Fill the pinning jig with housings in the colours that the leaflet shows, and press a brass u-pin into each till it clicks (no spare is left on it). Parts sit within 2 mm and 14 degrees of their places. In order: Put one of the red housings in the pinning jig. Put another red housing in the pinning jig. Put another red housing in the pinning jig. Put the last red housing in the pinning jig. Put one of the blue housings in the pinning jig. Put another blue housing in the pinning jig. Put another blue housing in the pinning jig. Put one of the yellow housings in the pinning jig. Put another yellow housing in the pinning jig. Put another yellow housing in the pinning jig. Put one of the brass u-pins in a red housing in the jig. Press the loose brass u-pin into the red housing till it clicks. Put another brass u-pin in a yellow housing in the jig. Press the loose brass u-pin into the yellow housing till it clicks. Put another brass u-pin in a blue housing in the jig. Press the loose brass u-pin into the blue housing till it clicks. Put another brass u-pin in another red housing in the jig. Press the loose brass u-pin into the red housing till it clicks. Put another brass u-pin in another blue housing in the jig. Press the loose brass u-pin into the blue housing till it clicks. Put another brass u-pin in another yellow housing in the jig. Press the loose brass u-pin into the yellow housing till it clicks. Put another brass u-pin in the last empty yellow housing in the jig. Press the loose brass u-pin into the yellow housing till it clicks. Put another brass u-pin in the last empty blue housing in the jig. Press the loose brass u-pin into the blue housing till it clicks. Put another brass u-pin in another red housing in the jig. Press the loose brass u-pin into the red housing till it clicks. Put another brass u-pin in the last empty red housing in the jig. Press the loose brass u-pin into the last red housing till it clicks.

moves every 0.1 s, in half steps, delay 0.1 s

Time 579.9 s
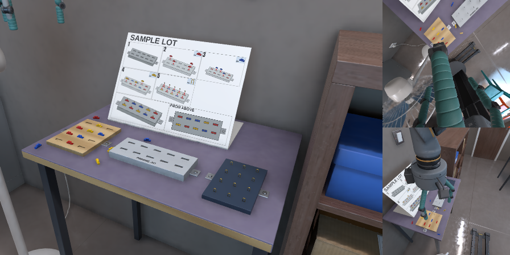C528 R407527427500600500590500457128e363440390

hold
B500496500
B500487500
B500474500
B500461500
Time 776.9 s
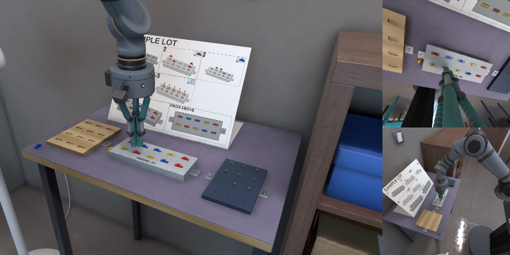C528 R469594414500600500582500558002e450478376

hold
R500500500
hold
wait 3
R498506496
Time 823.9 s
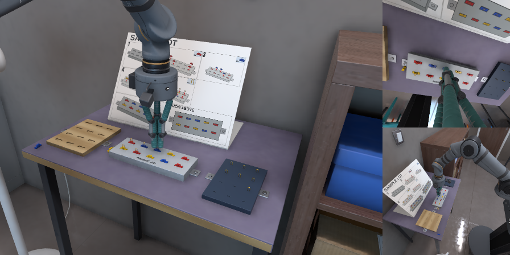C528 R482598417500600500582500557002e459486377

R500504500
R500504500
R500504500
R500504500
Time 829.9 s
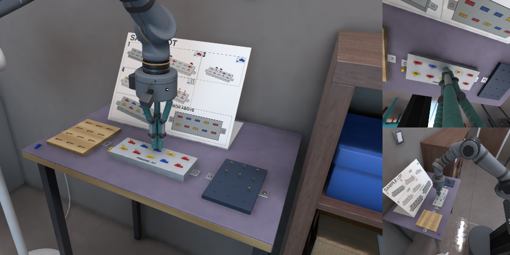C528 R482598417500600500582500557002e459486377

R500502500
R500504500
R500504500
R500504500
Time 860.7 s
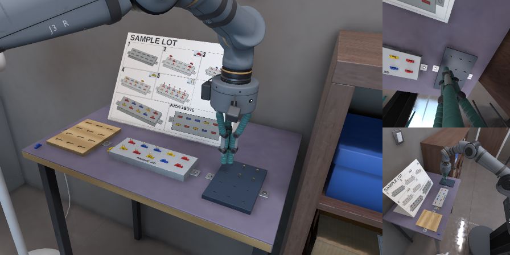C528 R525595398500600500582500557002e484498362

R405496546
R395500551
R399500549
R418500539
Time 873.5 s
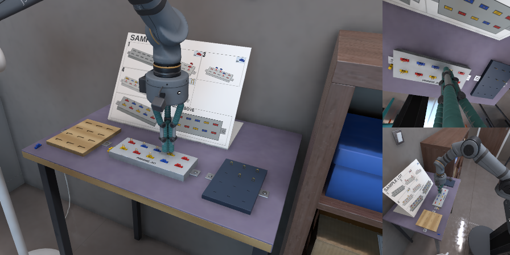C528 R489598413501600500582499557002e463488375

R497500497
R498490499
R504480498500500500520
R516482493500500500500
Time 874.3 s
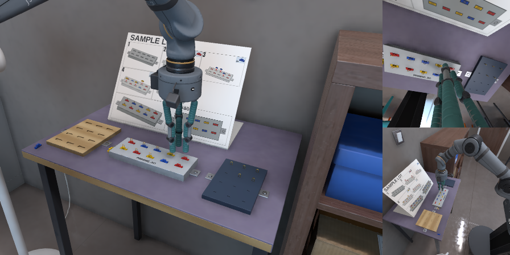C528 R499595408500600500582500557022e467487371

R612500450
R608500452
R598500457
R579502464
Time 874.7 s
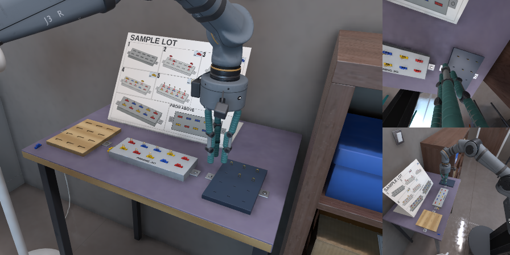C528 R523595398499600500582501557022e481495363

R559502473
R534504487
R518510494
R507514498
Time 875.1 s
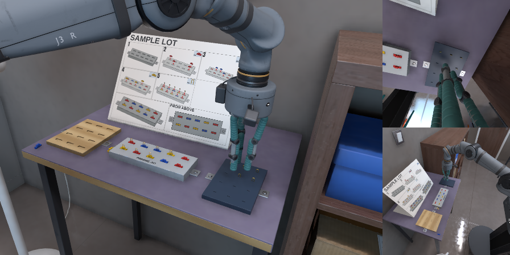C528 R533595393499600500582500557022e489504358

R503512500
hold
hold
hold
R500502500
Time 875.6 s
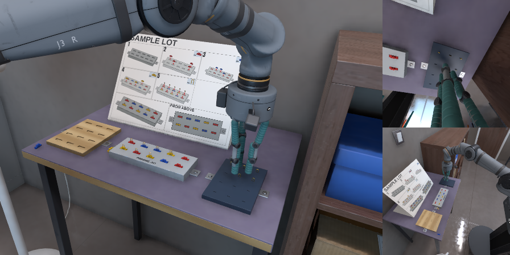C528 R534597393500600500582500557022e490506358

hold
hold
hold
R500508503500500500490
R502514504
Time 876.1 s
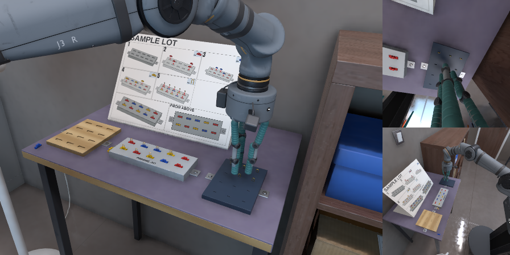C528 R534598393500600500582500557022e490507358

R502516504
R500514503
R502512501
R502508501
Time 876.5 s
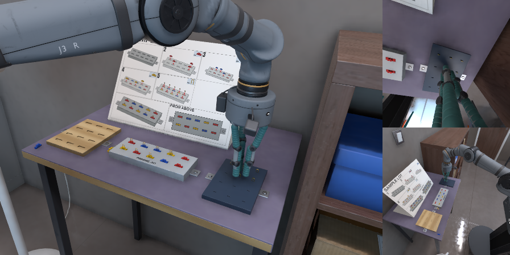C528 R534601393500600500582500557012e490509359

R500506500
R500504500
R500504500
R500504500
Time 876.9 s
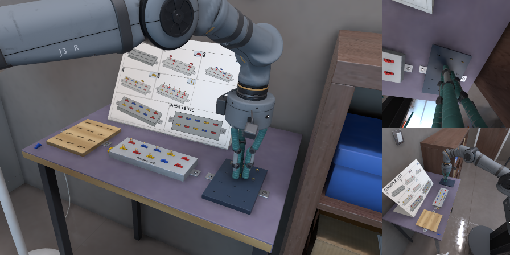C528 R534602394500600500582500557012e490510359

hold
hold
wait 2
R501498498
R501500498
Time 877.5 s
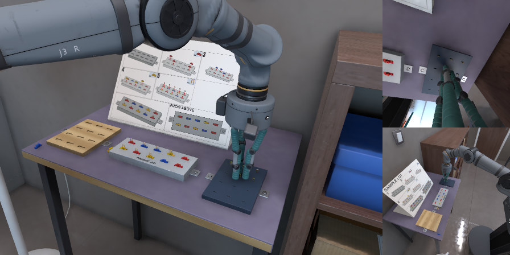C528 R534603394500600500582500557012e490510359

hold
R500502500
hold
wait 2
R500500500500500500488
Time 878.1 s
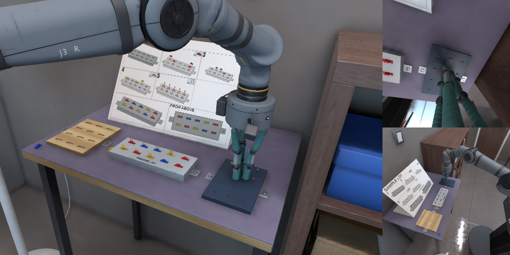C528 R534603393500600500582500557012e490511359

hold
hold
hold
hold
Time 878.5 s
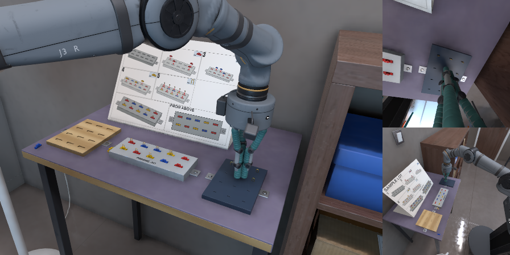C528 R534603393500600500582500557003e490510359

hold
hold
hold
hold
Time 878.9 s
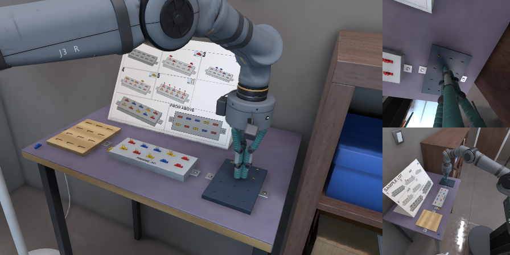C528 R534603393500600500582500557002e490510359

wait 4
R501502498
hold
hold
R501492498
R500482500
R500468500
R497462500
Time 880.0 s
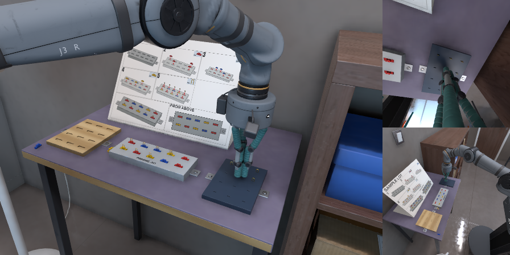C528 R535600393500600500582500557002e490508359

R485466503
R467476509
R438486518
R409494525
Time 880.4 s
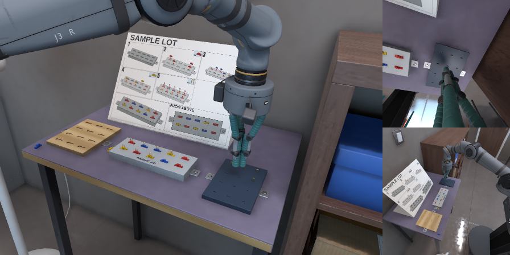C528 R531594394500600500582500557002e488501359

R388498531
R381500531
R385502529
R396500525
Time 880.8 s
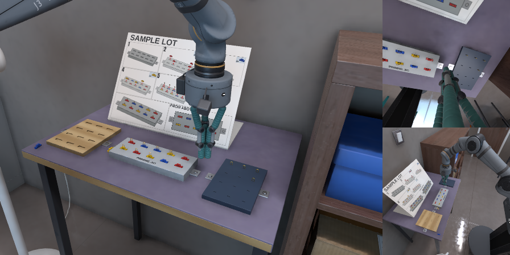C528 R506593401501600500582499557002e471484366

R418500520
R442500514
R467502509
R483502504
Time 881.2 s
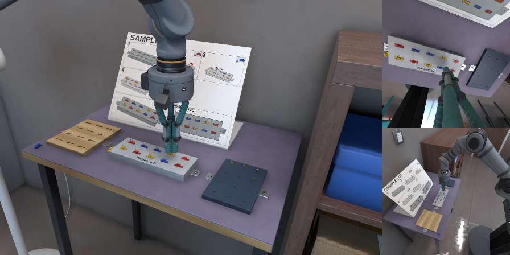C528 R491593405501600500582499557002e464480369

hold
hold
R500498500
hold
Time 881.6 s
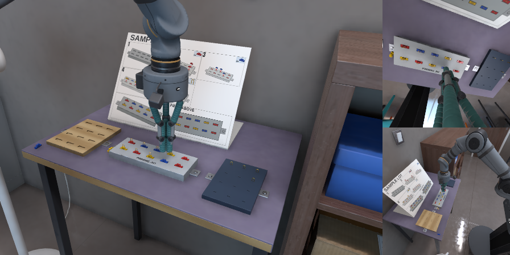C528 R489593405500600500582500557002e463480370

R500500500
hold
hold
R498506496
R494514492
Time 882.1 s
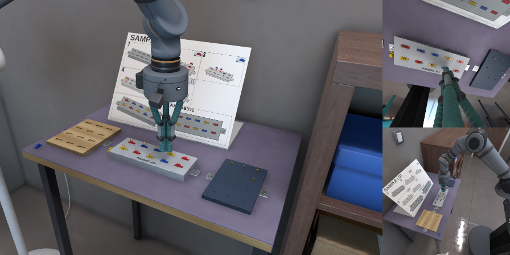C528 R488594405500600500582500557002e463480370

R495516493
R498514496
R500512497
R498510499
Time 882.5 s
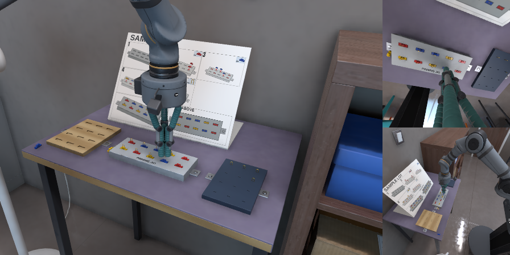C528 R488597404500600500582500557002e463481370

R500506500
R500504500
R500504500
R500506500
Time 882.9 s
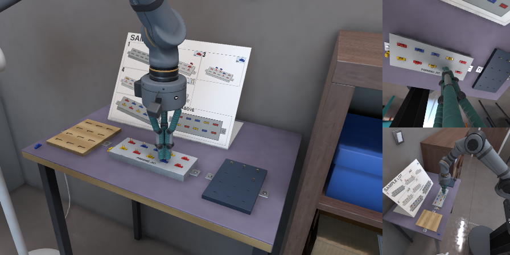C528 R488598404500600500582500557002e463482371

hold
R500504500
hold
hold
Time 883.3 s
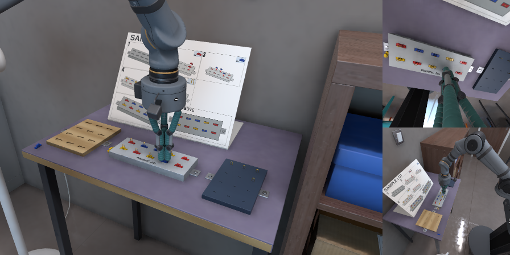C528 R488599404500600500582500557002e464482371

hold
hold
R500500500500500500510
R500500500500500500507
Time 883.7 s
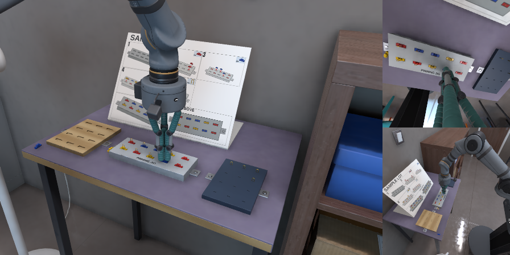C528 R488599404500600500582500557002e464482371

hold
hold
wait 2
R500494500
R500486500
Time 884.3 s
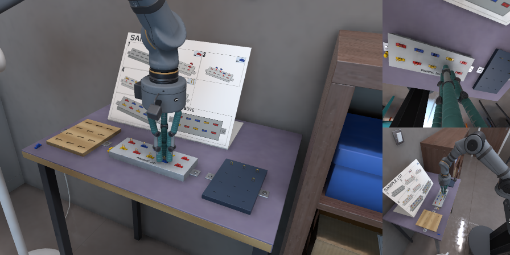C528 R488599404500600500582500557013e463482371

R497486500
R495490503500500500487
R491496505
R491502505
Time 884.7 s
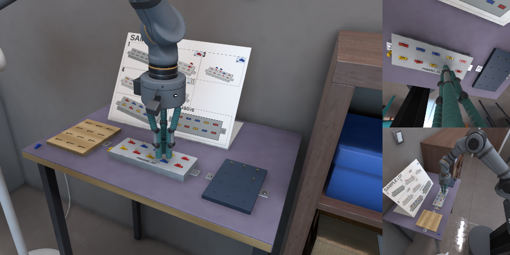C528 R487596404500600500582500557009e462481370

R493506502
R497508500
R500508500
R500510500
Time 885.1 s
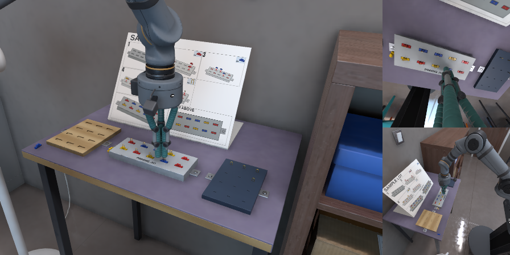C528 R486597405500600500582500557002e462481371

R498512499
R498516499
R497518500
R497520500
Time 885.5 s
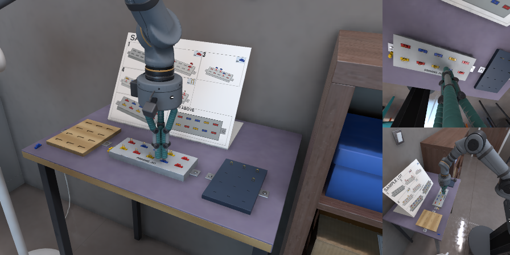C528 R485598405501600500582499557002e462482372

hold
hold
hold
hold
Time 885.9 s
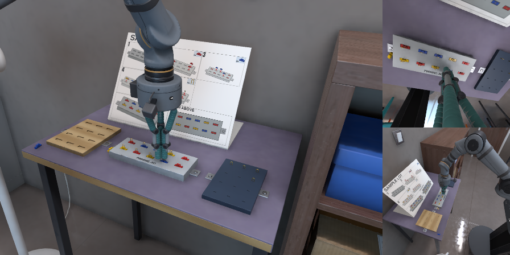C528 R486599405501600501582499557002e462482372

hold
hold
R497510497
R497502497
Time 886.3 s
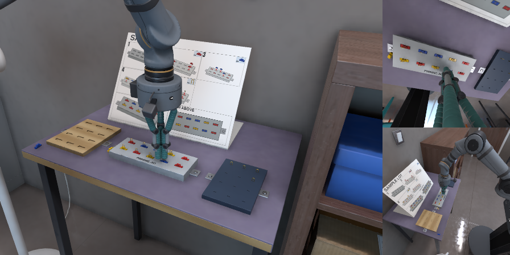C528 R486599405501600501582499557002e462482372

R497492497
R500482497499500502520
R514482496500500500500
R532490490
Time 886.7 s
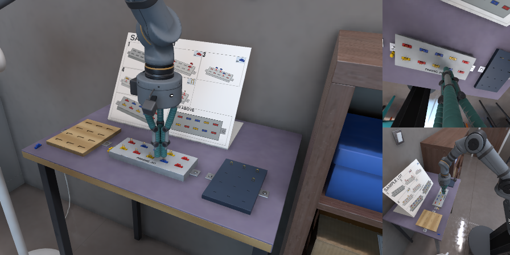C528 R485596405500600500582500557005e462480370

R562496482
R589500475501500498500
R605502471
R613500467501500498500
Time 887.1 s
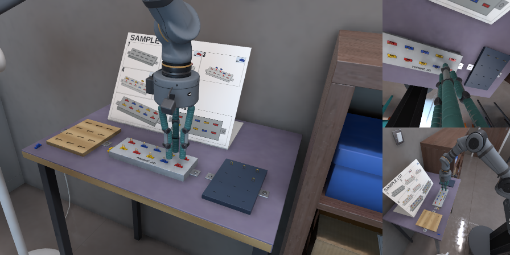C528 R498595401501600500582499557022e468482367

R616500467503500497500
R618500468
R608500470503500497500
R597500474
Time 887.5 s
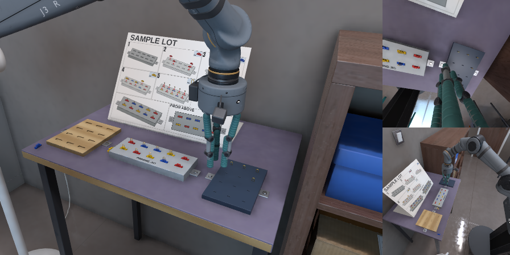C528 R523595394501600501582498557022e483492360

R576500480
R556502486501500496500
R534506494
R517510498
